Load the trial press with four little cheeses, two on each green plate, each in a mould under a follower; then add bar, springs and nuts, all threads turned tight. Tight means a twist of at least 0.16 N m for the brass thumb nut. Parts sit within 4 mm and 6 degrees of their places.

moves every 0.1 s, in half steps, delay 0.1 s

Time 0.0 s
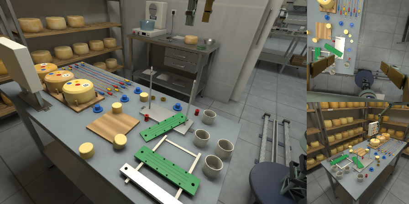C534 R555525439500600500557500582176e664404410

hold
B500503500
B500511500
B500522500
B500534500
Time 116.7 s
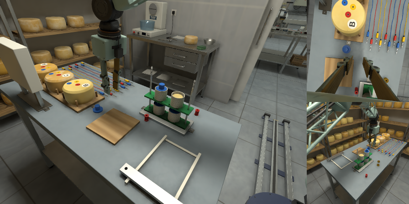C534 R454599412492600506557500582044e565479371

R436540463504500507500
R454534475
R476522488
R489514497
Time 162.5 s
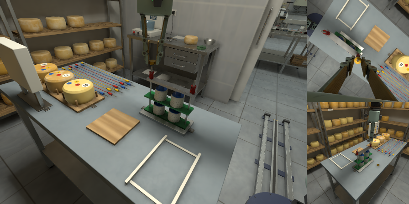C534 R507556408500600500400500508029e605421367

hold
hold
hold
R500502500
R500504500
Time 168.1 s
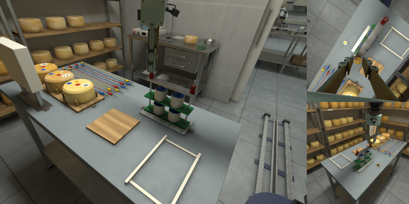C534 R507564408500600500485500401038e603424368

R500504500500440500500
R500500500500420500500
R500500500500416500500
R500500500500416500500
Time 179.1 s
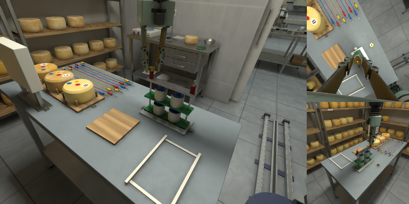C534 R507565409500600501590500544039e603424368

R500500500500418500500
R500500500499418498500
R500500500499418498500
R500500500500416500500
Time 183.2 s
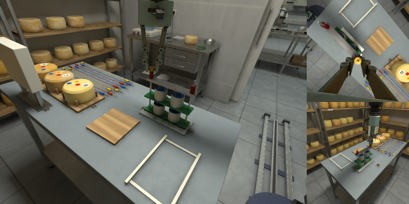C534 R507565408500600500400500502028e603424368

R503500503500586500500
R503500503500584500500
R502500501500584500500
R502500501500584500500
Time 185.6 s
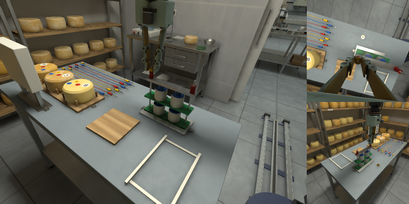C534 R507565409500600500582500443028e603424368

R501498502500586500500
R501498502501586502500
R501498502501584502500
R501498502500584500500
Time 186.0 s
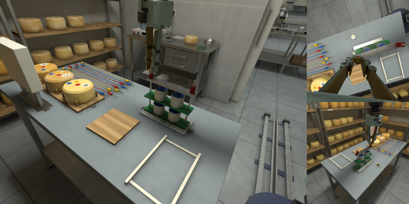C534 R507565408500600500541500409028e603424368

R501498502500584500500
R501498502500574500510
R501498502500544500500
hold
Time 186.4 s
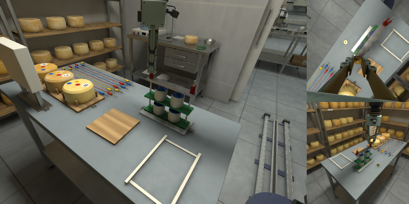C534 R507565409500600500487500401032e603424369

hold
R500500500501490502500
R500500500500460500500
R502500499500430500500
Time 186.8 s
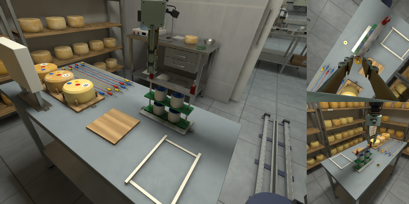C534 R507564409500600500496500400038e603424369

R500502500500418500500
R500500500500416500500
R500498500500418500500
R500500500500418500500
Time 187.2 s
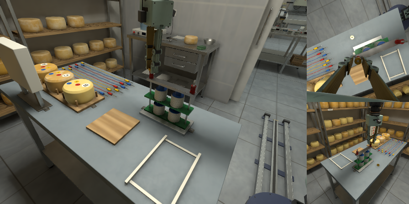C534 R507565409500600500548500412038e603424369

R500500500502416499500
R500500500502416499500
R499500498500416500500
R500500500500418500500
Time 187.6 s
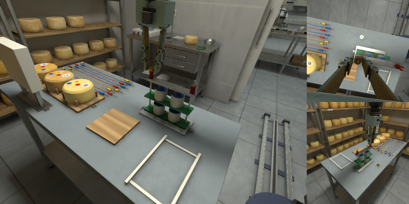C534 R507565409500600501593501462038e603424368

R500500500499418498500
R500500500499416498500
R500500500500418500500
R500500500500418500500
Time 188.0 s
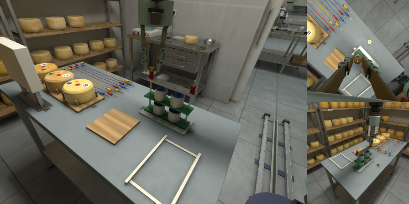C534 R507565409500600500598500522038e603424369

R500500500500418500500
R500500500500416500500
R500500500500416500500
R500500500500418500500
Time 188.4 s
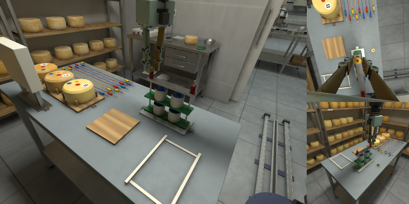C534 R507565409500600500567500574038e603424369

R500502500500418500500
R500500500502416499500
R500500500502418499500
R500500500500418500500
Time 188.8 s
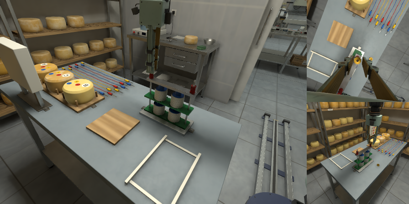C534 R507565409500600501521499598038e603424368

R500500500500416500500
R500500500500416500500
R500500500500418500500
R501500502500418500500
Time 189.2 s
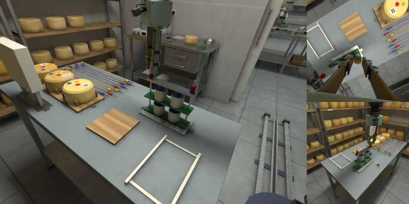C534 R507565409500600500461500592038e603424368

R500500500500416500500
R499500498502416499500
R500500500502418499500
R500498500500418500500
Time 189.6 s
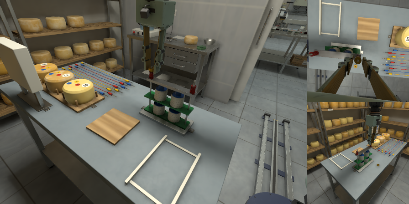C534 R507565409500600501412499547038e603424368

R500500500499416498500
R500500500499416498500
R500500500500418500500
R501500502500418500500
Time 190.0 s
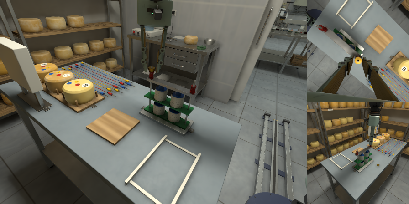C534 R507565409500600500400500495038e603424369

R500500500500418500500
R498502499500416500500
R500500500500416500500
R500498500500434500500
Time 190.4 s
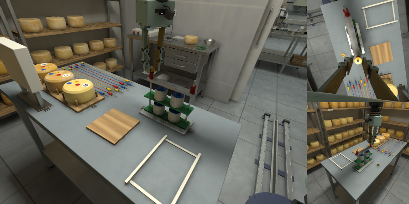C534 R507565409500600500421500439038e603424369

R500500500500464500500
hold
hold
R500500500500502500484
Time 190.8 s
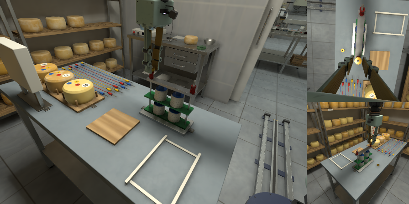C534 R507565409500600500438500422038e603424369

hold
hold
hold
hold
hold
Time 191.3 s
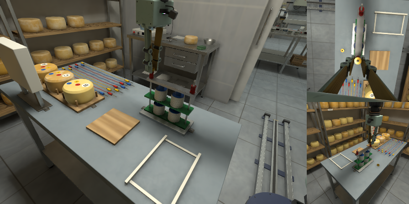C534 R507565408500600500438500422028e603424368

R501500502500534500500
R501500502500568500500
R501500502500584500500
R501500502500584500500
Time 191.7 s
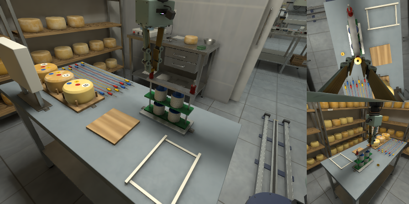C534 R507565408500600500417500445028e603424368

R501500502500584500500
R501498502500586500500
R502498501500586500500
R502498501500584500500
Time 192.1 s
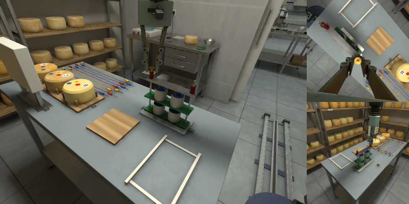C534 R507565408500600500401500510028e603424368

R502498501500584500500
R502498501500584500500
R502498501500584500500
R502498501500584500500
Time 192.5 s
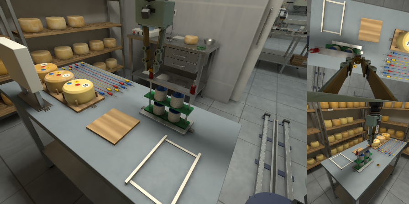C534 R506565408500600500419500559028e603424369

R502498501500586500500
R502498501500586500500
R502498501500584500500
R502498501500584500500
